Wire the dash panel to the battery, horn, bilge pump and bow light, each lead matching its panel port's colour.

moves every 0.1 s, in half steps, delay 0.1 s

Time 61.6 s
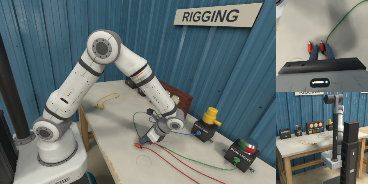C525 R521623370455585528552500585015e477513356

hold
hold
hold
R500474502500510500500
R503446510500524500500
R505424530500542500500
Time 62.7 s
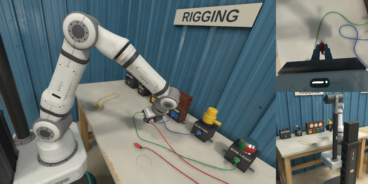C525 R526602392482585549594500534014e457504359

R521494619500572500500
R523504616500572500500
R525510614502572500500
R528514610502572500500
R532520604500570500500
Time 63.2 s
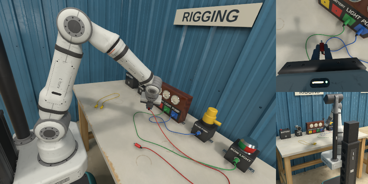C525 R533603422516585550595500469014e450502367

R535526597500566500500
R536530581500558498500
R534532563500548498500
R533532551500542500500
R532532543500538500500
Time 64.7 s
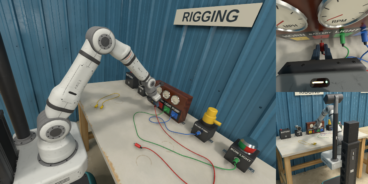C525 R551615449543585530556500417014e464512388

R517498510
R517500510
R519500512
R524502516
R524502516
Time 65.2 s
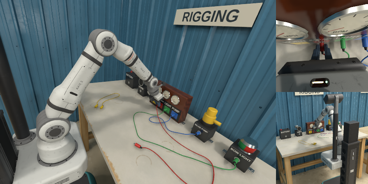C525 R554615451542586529556500417014e467514389

R521502514
hold
hold
R509500505502500498500
R500500500500500500500
R498500498
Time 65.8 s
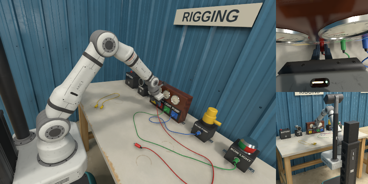C525 R555615452541587529556500417014e467514390

hold
hold
R498500498500500500516
hold
hold
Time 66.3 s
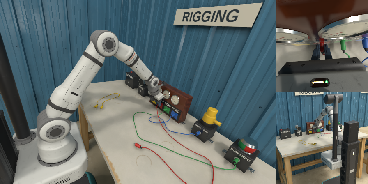C525 R555615452542586529556500417015e467514390

hold
hold
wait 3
R491478493500496500500
R480458484500490500500
R467440467500474500500
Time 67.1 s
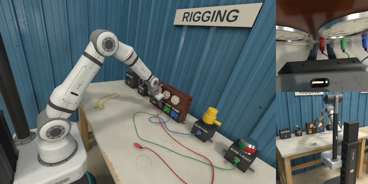C525 R554614451541586529557500418030e466513389

R459438452500458500500
R458446434500446500500
R458460420500442498500
R461474409500440498500
R463484399500436500500
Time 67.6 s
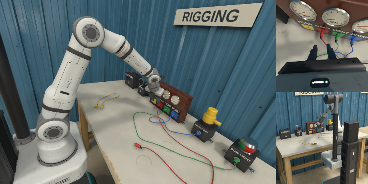C525 R544600437528586542583500444030e455505375

R464494391500434500500
R465504385500434500500
R467510383500434500500
R469514382500432500500
R471518382500432502500
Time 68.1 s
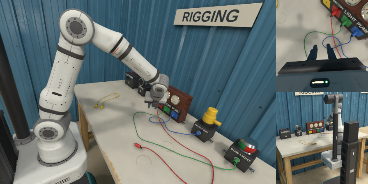C525 R533598406498585552600499505030e455503362

R471522380498432502500
R471524378498432500500
R469528378498432500500
R467534383498434502500
R470540392498438502500
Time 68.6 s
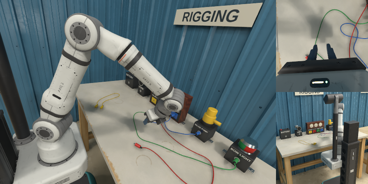C525 R524604375468585542579499561030e464507355

R474544414498448500500
R479544444498462500500
R485536471496476502500
hold
R500504498498498500500
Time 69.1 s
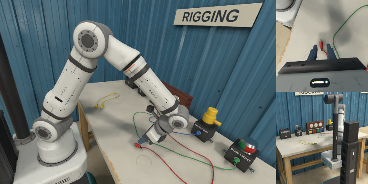C525 R518613360455585528553500585030e470510352

hold
hold
R490522503
R482540506
R485542507
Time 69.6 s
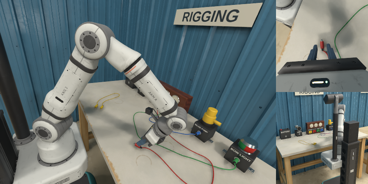C525 R517617360455585528553500585030e470510352

R492532505
R496522502
R498514500
R500506500
hold
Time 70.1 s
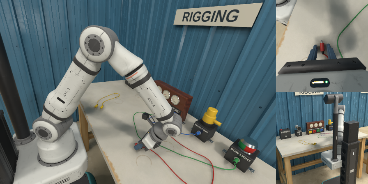C525 R515623361455585528553500585030e473511352

hold
R500500500500500500470
hold
hold
hold
hold
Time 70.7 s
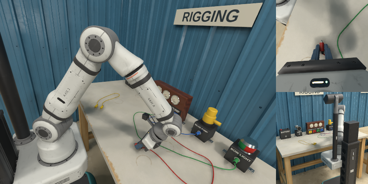C525 R515623361455585528553500585013e474512352

hold
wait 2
R499474506500504500500
R496448520500510500500
R487438557500522498500
R476446593500532500500
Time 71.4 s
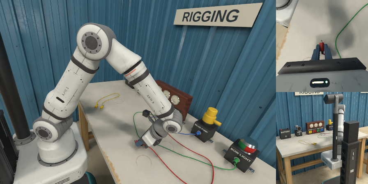C525 R515618363456585529556500583013e470510353

R471460619502538500500
R468474628502540500500
R466486632502542502500
R466492634502542502500
R468496634502540500500
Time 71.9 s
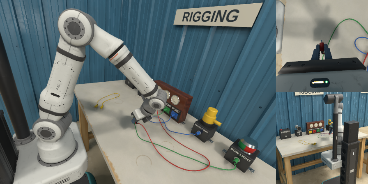C525 R507609396470585543582500557013e451502362

R468498634500540500500
R468498632500542500500
R466500632502542500500
R466498632502542500500
R468500632502540500500
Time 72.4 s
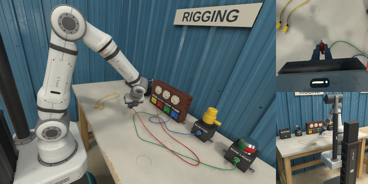C525 R500608431487585551597500524013e442500369

R470500631502540500500
R468500632502540500500
R468500632500542500500
R468498630500540500500
R471498619502536500500
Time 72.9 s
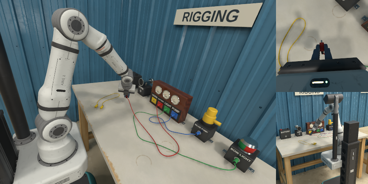C525 R493608462505585552600500491013e441501377

R474498607502534500500
R475500601502532500500
R475500599502530500500
R475500597500530500500
R473500603500534502500
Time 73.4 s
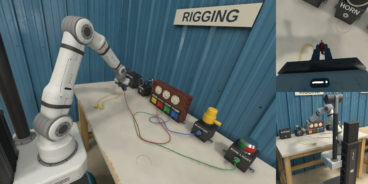C525 R486608493522585548591500459013e440507397

R471502617500538500500
R471506625502540500500
R476508627502540500500
R483514622502540500500
R491522617502538500500
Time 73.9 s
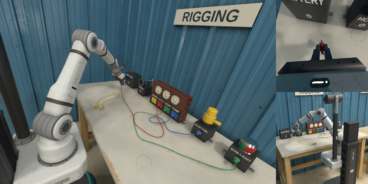C525 R480609524537585537572499431013e438524423

R503528594502530500500
R514528563502520500500
R515518531502510500500
R509508511
hold
